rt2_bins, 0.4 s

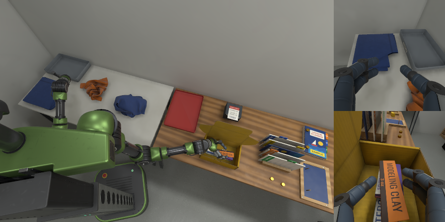R 38 -863 69, -44 -75 -50, -90 40 19, 49, tips 0 -33 145, 12 32 146, -12 33 147. L 721 219 237, 53 63 -58, 77 -64 0, 40, tips 0 29 145, 12 -28 147, -12 -28 147. Base. Camera -215 -432 1228, 48 -8 -87, -17 -98 -1

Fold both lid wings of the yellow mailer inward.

0 139 165 156 130 127 139 175 128 129 128 128 128 128 128 127 128 128 128 128 128 128 128 174 128 128 128 128 128 128 128 128 128 128 128 128
